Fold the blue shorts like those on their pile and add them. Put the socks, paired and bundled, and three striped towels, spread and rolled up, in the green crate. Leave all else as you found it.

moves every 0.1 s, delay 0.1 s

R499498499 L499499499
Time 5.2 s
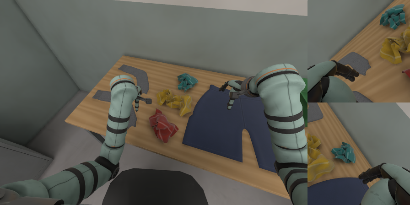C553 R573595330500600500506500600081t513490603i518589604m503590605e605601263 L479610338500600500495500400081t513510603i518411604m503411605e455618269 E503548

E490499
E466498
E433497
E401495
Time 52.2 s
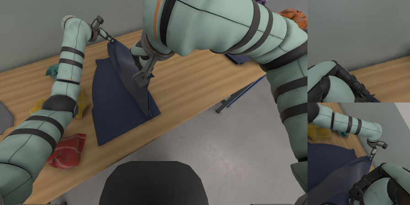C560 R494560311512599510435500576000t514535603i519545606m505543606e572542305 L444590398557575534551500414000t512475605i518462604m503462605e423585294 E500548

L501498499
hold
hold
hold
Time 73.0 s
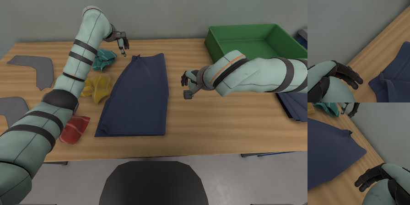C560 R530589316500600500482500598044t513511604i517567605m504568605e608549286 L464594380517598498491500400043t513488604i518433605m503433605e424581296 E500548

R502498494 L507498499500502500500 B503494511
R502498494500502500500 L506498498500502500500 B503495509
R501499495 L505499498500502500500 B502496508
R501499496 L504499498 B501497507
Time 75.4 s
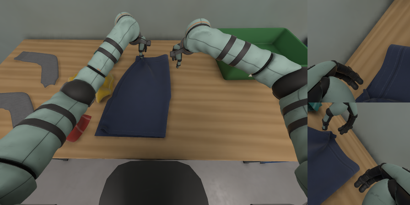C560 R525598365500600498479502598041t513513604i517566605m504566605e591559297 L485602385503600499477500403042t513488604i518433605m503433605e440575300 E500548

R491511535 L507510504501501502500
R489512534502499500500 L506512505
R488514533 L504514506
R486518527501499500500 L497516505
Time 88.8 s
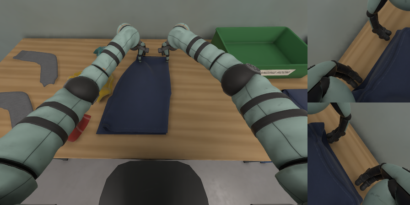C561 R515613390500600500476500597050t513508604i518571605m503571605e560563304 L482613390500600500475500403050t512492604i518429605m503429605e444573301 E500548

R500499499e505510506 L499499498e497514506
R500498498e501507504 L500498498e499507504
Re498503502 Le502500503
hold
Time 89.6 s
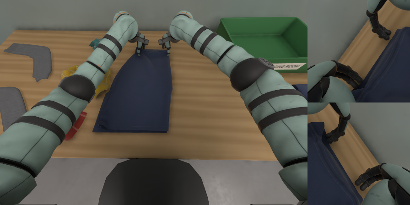C562 R515607387500600500476500597050t513508604i518571605m503571605e564561303 L482607387500600500475500403050t512492604i518429605m503429605e442573299 E500548

R500500505496501499500 L497500507496499501500
R500500504495501499500 L496500509496499501500
L498499503498500501500
R499498498
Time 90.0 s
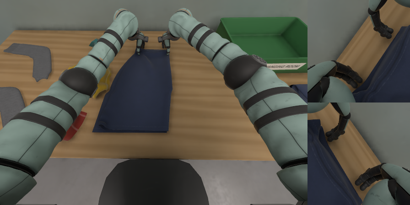C562 R515607388501600495476505597050t513508604i518571605m503571605e557559303 L481607390499600495476495403050t513492604i518429605m503429605e446567301 E500548

R500498498
L500498497500500500500
hold
hold
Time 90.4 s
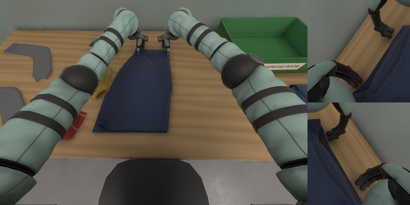C562 R515607389501600494477506597050t513508604i518571605m503571605e556559303 L481607390498600495476494403050t513492604i518429605m503429605e447566301 E500548

L499498498
R500500497 L499500497
R500505496500499500500 L499505496
R500508496 L499506496
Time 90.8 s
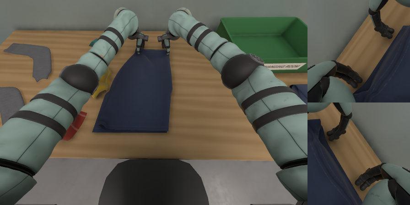C562 R515608389501600494477506597050t513508604i518571605m503571605e556559303 L481608390498600495476494403050t513492604i518429605m503429605e447566301 E500548

R500506497 L499503497
hold
R501504498500500500500t501500501m500499500
R501503498i500499500
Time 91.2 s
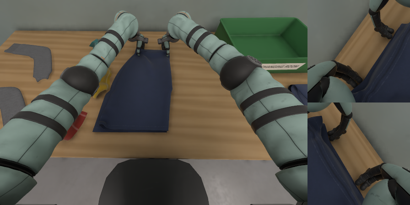C562 R515610389501600495476505597051t512508604i518571605m503572605e556560304 L480609390499600495476495403051t512492604i518429605m503428605e447566302 E500548

L500503498m501501500
L500503498500500500500
Rt501499500m501499500 Li499501500
hold
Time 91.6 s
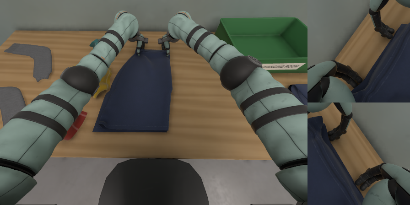C562 R515610389501600495476505597050t512509605i518571605m503571605e556560304 L481609390499600496476495403050t512492604i518429605m504429605e447567302 E500548

Rt501498500i499499500m501499501
hold
Rt501504500i500494500m500495500 Lt501495500i500505500m500505500
L499502498
R500502498t500505500
Ri500495500m500495500 Lt501495500i500505500m500505500
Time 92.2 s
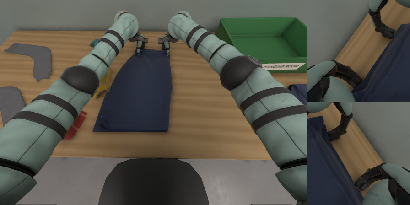C562 R515609389501600495476505597046t512509604i518567605m504568605e556560304 L481609390499600495476495403047t512491604i517431605m504432605e447566302 E500548

Rt501505500i500495500m500495500 Li500505500m500505500
R501502499
Ri500495500m500495500 Lt500495500i500505500m500505500
Rt501505500i500495500m499496500 Li500505500m499505500
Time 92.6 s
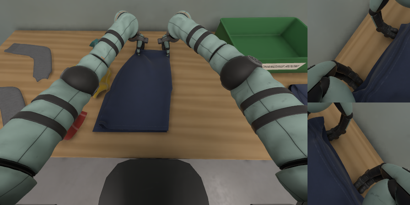C562 R515609389501600495476505597040t512510604i518563605m504562605e556560304 L481609390499600495476495403042t512490604i517434605m504437605e447566302 E500548

Ri500495500m499495500 Lt500495500
R500503499t501506500i500495500m500495500 Lt501499500i500505500m500505500
Rt501501500i500495500m500495500 L499503498i500505500m500505500
Ri500494500m500495500 Li500505500m500505500
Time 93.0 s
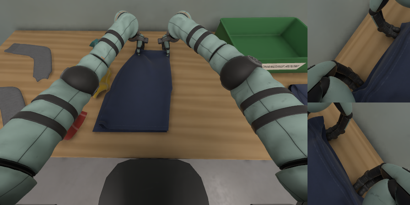C562 R515609389501600495476505597036t512510604i518559605m503557605e556560304 L481609390499600495476495403038t512490604i517437605m503442605e447566302 E500548

Ri500494500m500495500 Li500506500m500505500
R501502498i500493500m500495500 Lm500505500
Ri500493499m500495500 L499502498i500506500m500506500
Ri500492499m500494500 Li500507499m500506499
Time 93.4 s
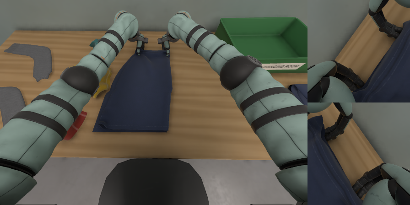C562 R515609389501600495476505597032t512509604i518554606m503552606e556560304 L481609390499600495476495403034t512490604i517440606m503447606e447566302 E500548

Ri500492499m500494500 Li500507499m500506499
Rm500494500 Li500507499m500506499
Ri500494500m500494499 L499502498m500505500
Ri499494499m500494499 Li500504500m500505500
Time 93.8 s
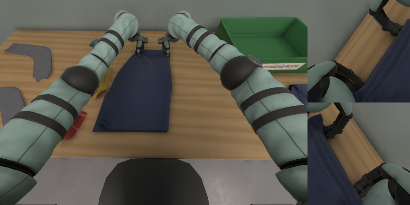C562 R515609389501600495476506597024t512510604i518547606m503546606e556560304 L481609390499600495476495403028t513490604i517447605m503454605e447566302 E500548

R500503499i499494499m500494499 Li500504500m500505500
Ri500494498m500495500 Li500504500m500505500
R501502498t501517498i499492497m501497498 L499503498i500505500m500505500
Rt503530493i498484492m501493495 Li500505500
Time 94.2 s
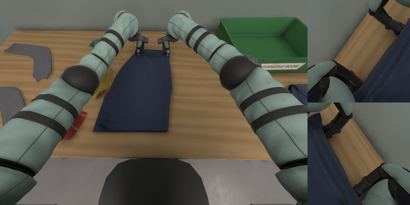C562 R515610389501600494476506597020t512509604i518542605m503541606e555560304 L481609390499600495476495403023t513490604i517451605m503458606e447566302 E500548

Rt504541487i497479488m501489493 Li500505500
R501503499t504537487m501489494 L499502498i500506499
Ri498482489 Li500506499
Rt503534487i497481488m501488494 L499503498i500506499
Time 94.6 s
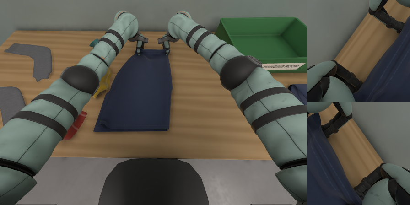C562 R515609389501600495476506597005t514519604i517536603m504538604e556560304 L481609390499600495476495403020t513490604i518456606m503461606e447566302 E500548

Rt503534486
Rt503535486 Lt501482498i499507497m501505497
Rt503536485 Lt502469494i498515493m501509495
Lt504459487i497522488m502512492
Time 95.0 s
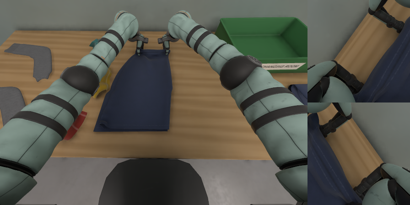C562 R515609389501600495476506597005t514520604i517536603m503538605e556560304 L481609390499600495476495403017t513490604i518459605m503462606e447566302 E500548

Rt503536485 Lt503463486i498520488
Lt503465486i497518489
Lt503465486i497519488m501509494
hold
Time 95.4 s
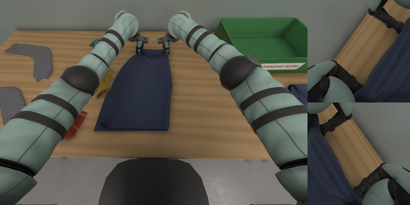C562 R515609389501600495476505597004t514521604i517537604m503538605e555560304 L481609390499600495476495403004t513480604i517464603m503464604e447566302 E500548

Lt503464485
L499503500
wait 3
R500503499
hold
R501504499
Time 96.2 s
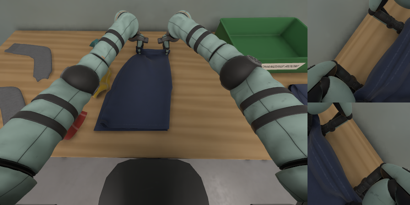C562 R515609389501600495476506597004t514521604i517537604m503538605e555560304 L481609390499600495476495403004t513480604i517464603m504464604e448566302 E500548

hold
hold
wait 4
R501497498502500500500 L499496497502500499500
R501489496504500501500 L499488494504500499500
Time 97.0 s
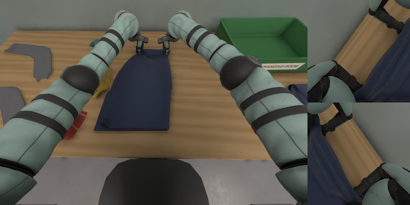C562 R515609389501600495476505597004t514521604i518537604m503538605e556560304 L481609390499600495476495403004t513480604i517464603m504464604e448566302 E500548

R501479493507500501500 L499479490507500499500t503464485
R501470490508500502500 L499470486508501498500
R501467487508500502500t503535484 L499467483508501498500
R501468486508500502500 L499468482508500498500
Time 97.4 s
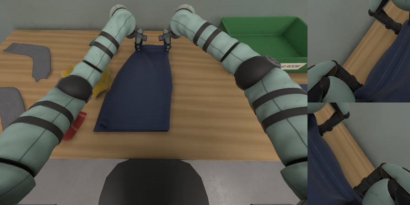C562 R515599385499600505476495597003t514522604i518537604m503538605e566560302 L481599385501600505475505403003t514479604i517463604m504464604e439574298 E500548

R501470485508500502500 L499471483508500498500
R501471484508500502500 L499472483507500498500
R501472483507500502500 L499471482507500498500
R501472481507500502500 L500471481507500497500
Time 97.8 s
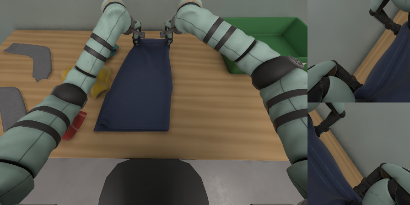C562 R515587380496598518476482595003t514522604i518538604m503538605e577558301 L480587379504598517476518405003t514478604i518463604m504464605e433579296 E500548

R500472479507500502500 L499473480507500498500
R500474478507500502500e516494496 L499475480507500498500
R501480482506500502500e513495496 L500479484506500498500
R501487487503500501500 L500486489504500499500
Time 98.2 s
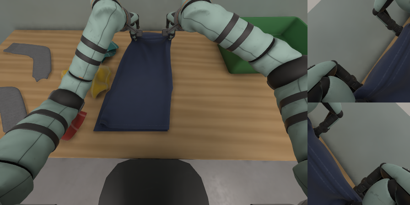C562 R515575372493596528477471593003t514522604i518538604m503538605e584555299 L480575371507596528477529407003t514478604i518463604m504464605e430582294 E500548

R501492493501500500500 L499492494
R500497497
hold
hold
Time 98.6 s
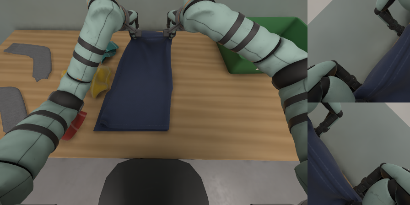C562 R515573370493595530477469592003t514522604i518538604m503538605e587555298 L480573370507595530477531408003t514478604i518463604m504464605e429583294 E500548

hold
L500498498
L501498499
hold
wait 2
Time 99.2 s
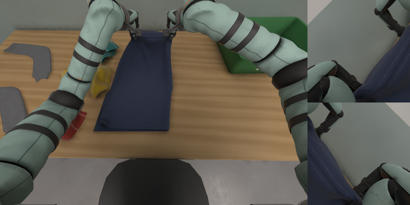C562 R515573370493595530477469592003t514522604i518538604m503538605e587555298 L481573370507595530477531408003t514478604i518463604m504463605e429582294 E500548

hold
R500496498 L500496498
R500490498501500500500e497499498 L500491498e500492498
R500483498e494494495 L500483498501500500500e501484495
R500477497e493487493 L500477497e503477492
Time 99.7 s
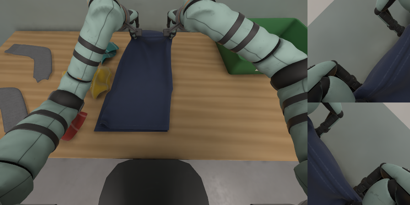C562 R515573370493595530477469592003t514522604i518538604m503538605e586556298 L481572371507595530477531408003t514478604i518463604m504463605e429583294 E500548

R500474497501500500500e493483492 L500474496e504474492
R499471498e492481493 L499471498e505472494
R500476499e492482494 L499476499e504474494
R500480500e493483493 L500480500e502475493
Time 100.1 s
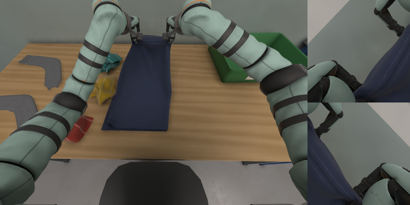C559 R515572377493595531477468592003t514522604i518538604m503538605e584560302 L481572377507595531477532408003t514478604i518463604m504463605e431583299 E500548

R500480500e494482493 L500480499501500500500e502475493
R500478498e493481493 L499478498e502475493
R500477498e493481494 L499476498e503474494
R500479499e493481494 L500478499e504474495
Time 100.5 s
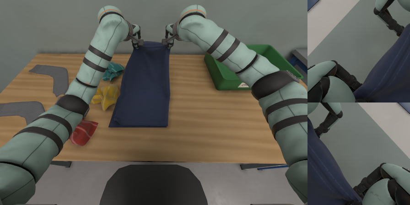C556 R515575382493595531477468592003t514523604i518538604m503538605e581563305 L480575382507595531477532408003t514478604i518463604m504463605e432584301 E500548

R500480499e493482494 L500481499e503475495
R500479499e493482495 L500479499e503475495
R500480499e493482495 L499479499500500500500e504475496
R500480499e493482495 L500479499e504476496
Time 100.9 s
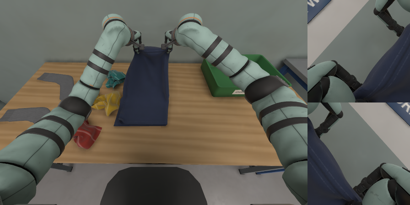C554 R515576387493595531477468592003t514523604i518538604m503538605e579563306 L481576387507595531477532408003t514478604i518463604m504463605e433582303 E500548

R500481499e493483495 L500481499e504476496
R500480499e492483495 L500480499e504476496
R500480499e492484495 L499481499e505477496
R500485498500500500500e492486495 L499485499499500500500e504479495
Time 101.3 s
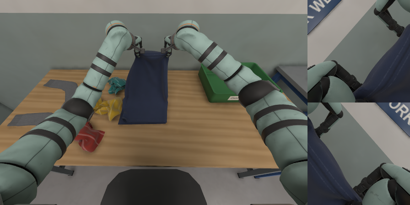C552 R515578392493595531477468592003t514523604i518538604m503538605e576567309 L481578392507595531477532408003t514478604i518463604m504463605e435583305 E500548

R500492499e493493496 L500491499e504486496
R500497499500500500500e494500498 Le504495498
Re496503501 L500499499
hold
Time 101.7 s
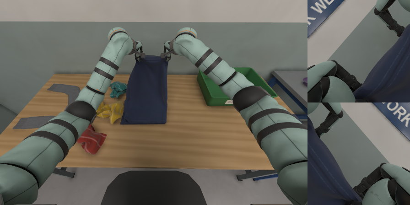C551 R515582394493595530477469592003t514523604i518538604m503538605e574569309 L481582394507595530477531408003t514478604i518463604m504464605e437583306 E500548

hold
hold
hold
hold
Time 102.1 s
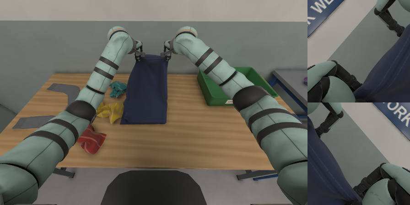C551 R515581394493595530477469592003t514523604i518538604m503538605e574569309 L481581394507595530477531408003t514478604i518463604m504463605e437583305 E500548

hold
hold
hold
R500491492502500501500 L499491491502500499500
R500483484504500501500 L499483483504500499500
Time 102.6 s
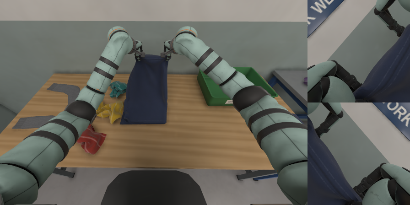C551 R515581394493595530477469592003t514523604i518538604m503538605e574569309 L481581394507595530477531408003t514478604i518463604m504463605e437583305 E500548

R500477476505500502500 L500477476506500499500
R500473471507500502500 L500473471507500498500
R500472468508500502500 L500471469507500498500
R500472468507500502500 L499472468507500498500
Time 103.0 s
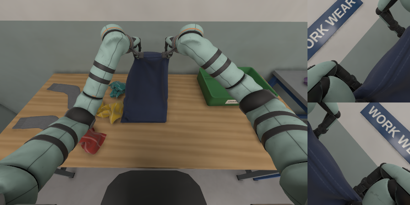C551 R515571384490591540478459589003t514523604i518538604m503538606e579571307 L481571384510591539478541411003t514478604i518462604m504463605e435588303 E500548

R500473468507500502500 L499474468508500498500
R500474467507500502500 L500475467508500498500
R500476467507500502500 L500474466507500498500
R500476466507500502500 L500475465507500498500
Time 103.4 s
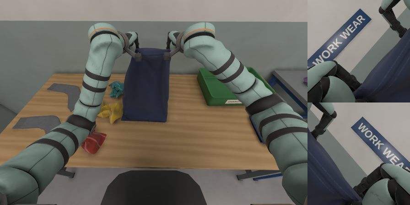C551 R515560370487586550480449583003t514523604i518538604m503538606e584572305 L480560370513586550479552417003t514478604i518462604m504463605e435592300 E500548

R500476465507500502500 L500476465507500498500e498502498
R500477464507500502500 L499477465507500499500e490497502
R500478464507500501500e504496500 L499478464507500499500e495497502
R500479464507500501500 L500479464507500498500e503499501
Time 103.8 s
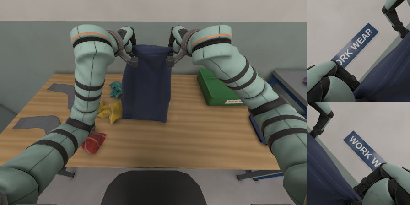C551 R515550356485579559481439577003t514523604i518538604m503538606e586572304 L480551356515579559481561423003t514478604i518462604m504463605e433593299 E500548

R500480464507500502500t503534485 L500479463507500498500e500495503
R500481465507500502500 L500481464507500499500e500494504
R500485471505500501500 L500484471505501499500e506496503
R499489480503500500500 L500489480503501499500
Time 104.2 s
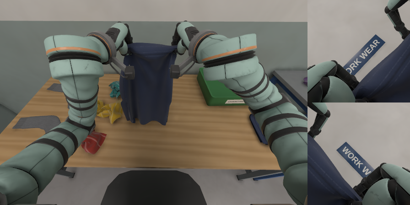C551 R515542341483572567483431570003t514523604i518539604m503538606e586571305 L480543341517572567483569430003t514478604i518462604m504463605e434592300 E500548

R499494489502500500500 L500494489
hold
R500498499
hold
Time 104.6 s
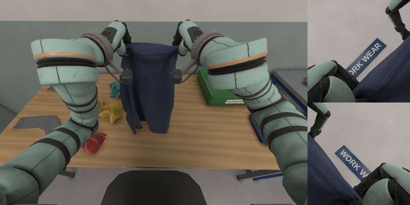C551 R515541338483571569483429568003t514523604i518539604m503538606e585570306 L480541338518571568483571431003t514478604i518462604m504463605e437592301 E500548

hold
hold
R499498498
hold
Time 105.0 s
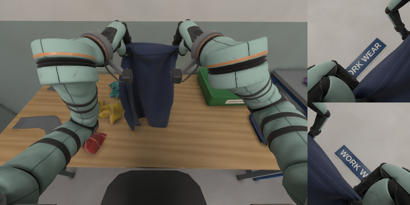C551 R515541338483571569483429569003t514523604i518539604m503538606e585570306 L480541338518571568483571431003t514478604i518462604m504463605e437592301 E500548

hold
hold
hold
hold
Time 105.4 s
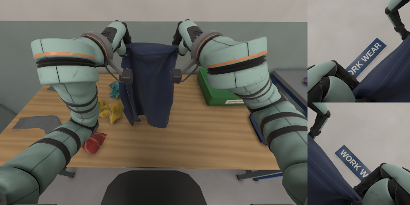C551 R515541338483571569483429569003t514523604i518539604m503538606e585570306 L480541338518571568483571431003t514478604i518462604m504463605e437592301 E500548

hold
hold
hold
hold
